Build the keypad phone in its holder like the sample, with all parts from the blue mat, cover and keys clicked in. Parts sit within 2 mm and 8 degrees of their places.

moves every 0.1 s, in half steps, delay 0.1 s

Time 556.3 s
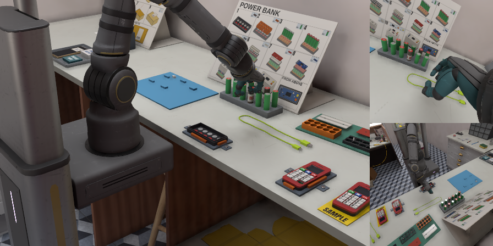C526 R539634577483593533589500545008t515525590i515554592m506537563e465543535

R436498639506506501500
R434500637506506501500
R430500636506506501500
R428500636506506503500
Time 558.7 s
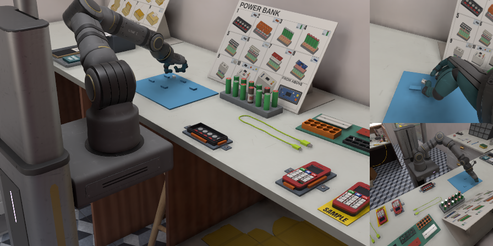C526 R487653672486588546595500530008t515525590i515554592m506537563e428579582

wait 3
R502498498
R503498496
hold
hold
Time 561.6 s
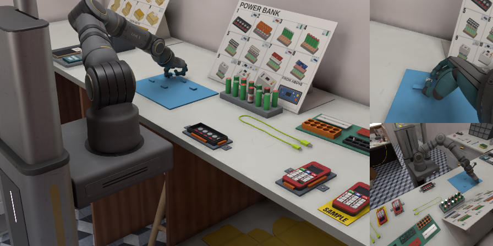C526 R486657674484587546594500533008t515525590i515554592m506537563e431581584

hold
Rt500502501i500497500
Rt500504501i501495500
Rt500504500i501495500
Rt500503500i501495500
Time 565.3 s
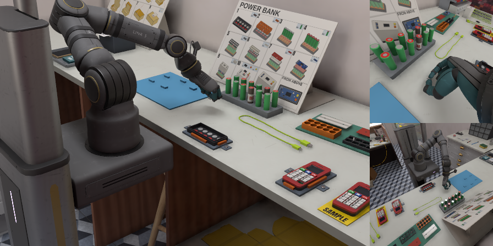C526 R519650606515586549572524436000t514528591i516546593m506537557e420578576

R560500360505564507500t501503499
R560500362503564505500
R558500362500564502500
R558500362498566502500
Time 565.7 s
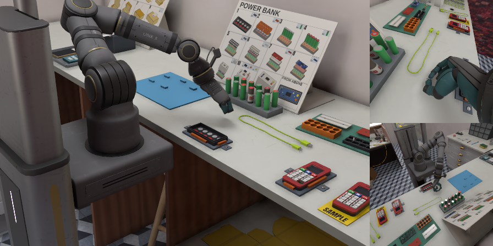C526 R528650584528585544546529416001t515528591i516545592m506537557e426578580

R558500362496566501500
R558500362494566501500e584540543
R558500362492566501500
R556498361489566502500
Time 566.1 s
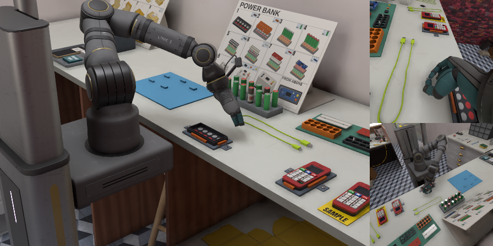C526 R538650563540586531514527405001t515528591i516545592m506537557e437582586

R556498361489568504500
R556498359489568504500
R556500359489568506500
R558500360489568506500
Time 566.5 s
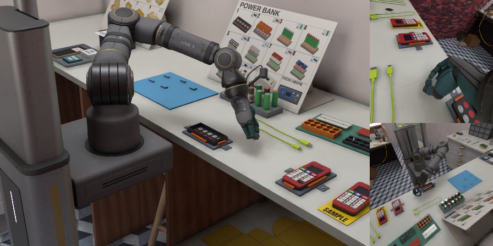C526 R546650541546588510479522405001t515528591i516545592m506537557e454588591

R558500362489566506500e651548471
R558500360491566507500e654550453
R556500359493566505500
R556500361497564506500
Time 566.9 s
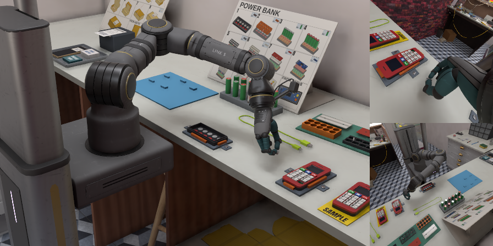C526 R555650519542590489446516418001t515528591i516545592m506537557e478595587

R550500373497558504500
R543502390500550502500
R532506416500538500500
R522508443500526498500
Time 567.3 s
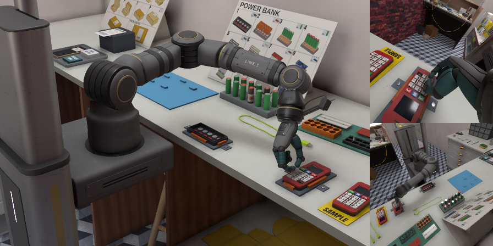C526 R563650499535591476422513438001t515528591i516545592m506537557e499600574

R512508466
R507508485
R503506494
hold
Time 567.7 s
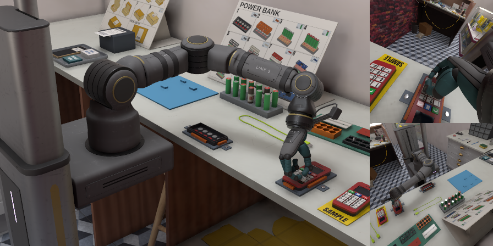C526 R565652493533591473418514445001t515528591i516545592m506537557e505601567

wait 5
R500500502
hold
hold
hold
hold
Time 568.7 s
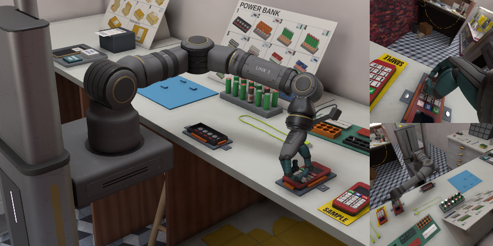C526 R565652493533590473418514445001t515528591i516545592m506537557e505601567

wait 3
R498500500
R496500499
R496502501500498502500
R498504502
R500506502
R500506502
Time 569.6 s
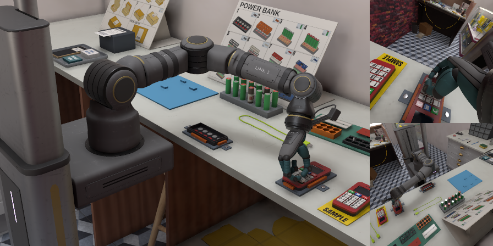C526 R564653493533591473418513444001t515528591i516545592m506537557e505601567

R500506502
R500504500
hold
R501500496
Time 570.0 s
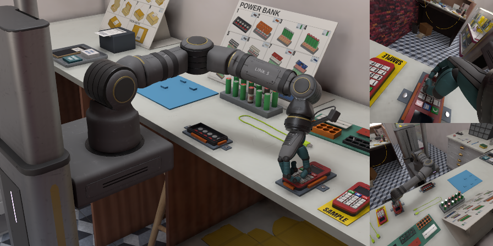C526 R564654494533591473418513444001t515528591i516545592m506537557e505602567

R501500496497500495500
R499500496493502495500
R498502500481502495500
R500502502472502497500
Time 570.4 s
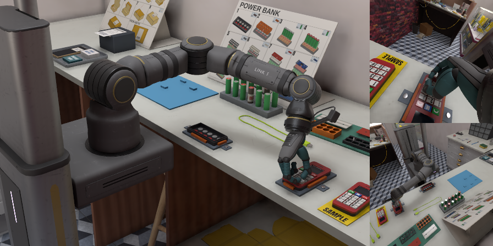C526 R564654493534590472418514444001t515528591i516545592m506537557e505602568

R501502504465500502500
R501502504467500505500
R501502504475500504500
R502502502484500501500e493530507
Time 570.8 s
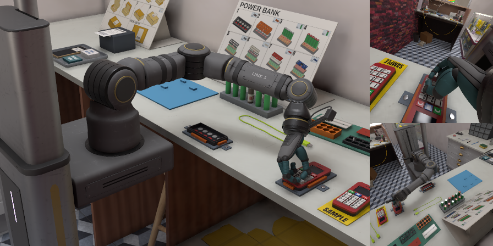C526 R564654493534584458418505443001t515528591i516545592m506537557e502608571

hold
hold
R500500500
hold
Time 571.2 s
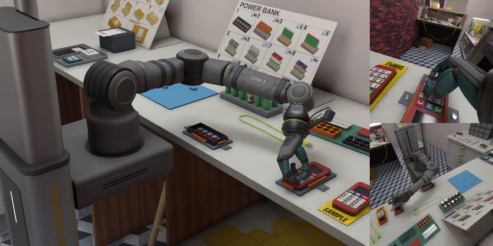C526 R564654493533581453418500443001t515528591i516545592m506537557e501612572

hold
Rt500502499i500499499
Rt499500500i500499500
Rt500499500i500501500
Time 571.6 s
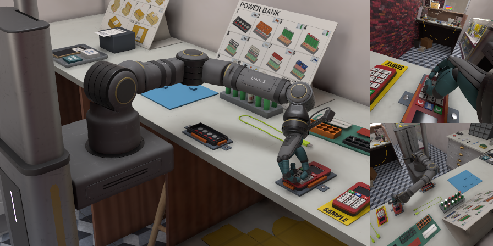C526 R564654493533581452418500443001t515528591i516545592m506537557e501612572

Rt500498500i500502500
Rt500497500i500503500
Rt500496500i500504500
Rt500496500
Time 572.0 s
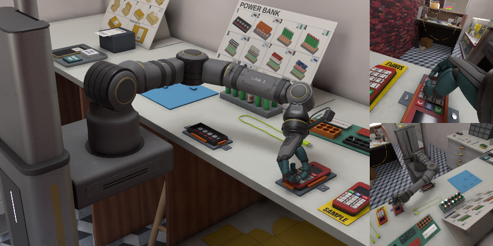C526 R564654493533581452418500443003t515527591i516547592m506537557e501612572

hold
Rt500499500
R500498500
R502496500506500503500
R502496498516502511500t500501500m500500501
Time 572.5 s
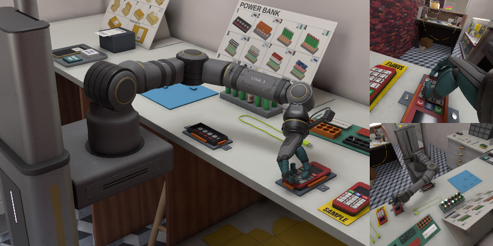C526 R564654493533581452418500443008t515523591i516550592m506537557e501612572

R502496498525502518500t500503500i499502500m500500503
R503496496531502521500t500504500
R503496496534500524500m500500503
R505494497534500524500i500500499
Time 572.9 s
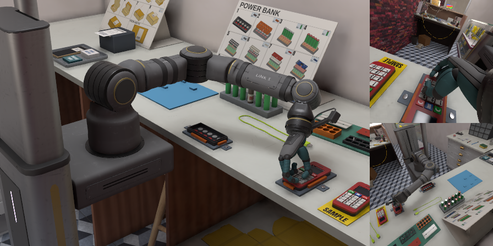C526 R564654493527588461417500444006t515526591i515551592m506537560e505608568

R505494497531500521500m500500502
R502496498
hold
hold
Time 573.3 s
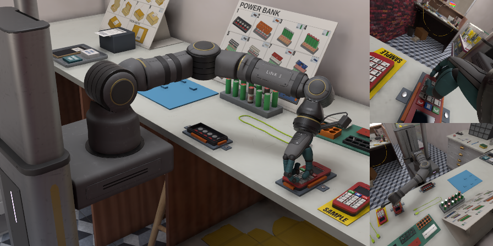C526 R565654493516596476417500444004t515527591i515551592m506537562e509603560

Rt499504499i500495500
hold
Rt500504500i501495500
Rt500503500i500495500
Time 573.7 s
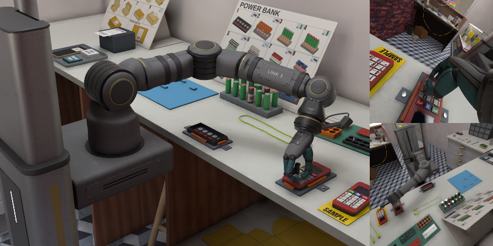C526 R564654494515596477417500444000t514530590i515548592m506537562e510603560

Rt500503500i500495500
Rt500503500
R500500500t500504500
R500502500t500502500i500499499
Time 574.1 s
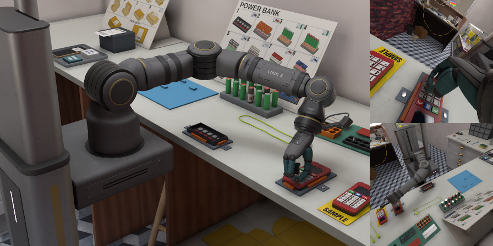C526 R564654494515596477417500444000t514533591i516543592m506537562e510603560

R500506500t501502499i501496498m500500499
R500510500t501502498i501496498m500500497
R500514500
R500516500m500500497
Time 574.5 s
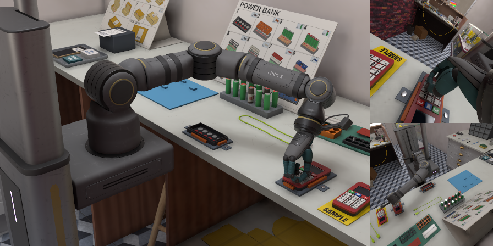C526 R564654494515596477417500444000t515534590i516543592m506537560e510603560

R500516500t500503499i500496498
Rt501506497i501494496m500500498
Rt501508497i502493496m500500497
hold
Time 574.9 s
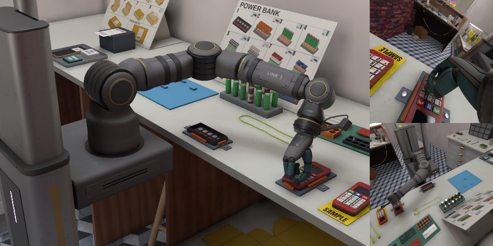C526 R564655493515596477417500444000t515533589i516542591m506537558e510603560

Rm500500497
hold
Rm500500498
R502508500m500501498
R502500500
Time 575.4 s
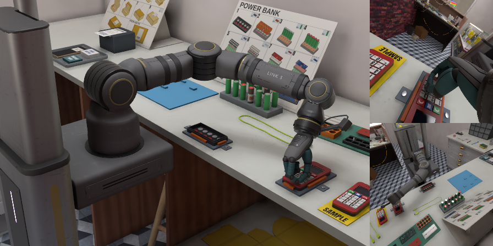C526 R564655494515596477417500444000t515534589i516542591m506537554e510603560

R501490504t501505500i501496500m499500500
R500482514t501488513i497513513m500499504
R496466534502500500500t498466516i495538515m500497505
R494450560504500503500t497458510i496546509m500501506e481478527
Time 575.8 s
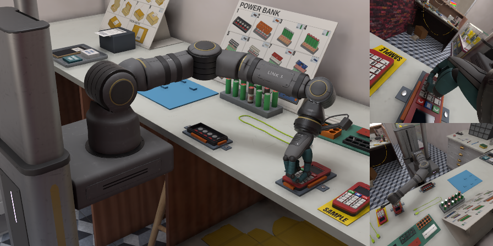C526 R565654494515596477417500444000t515533593i516543595m505537554e510603560

R493440588506500503500t496463502i499539499m500500505e473478538
R493424612505500505500t498477496i501516496m500501504e467468541
R490418622507500505500t500492498i501505498e465462539
R488418618t500499500i500501500
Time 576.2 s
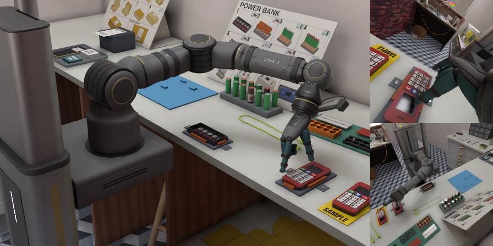C526 R564645505514597479417500444060t513490603i513588604m506537561e506599565

R490428598505500505500
R494442572
R497462544504502503500
R498478524
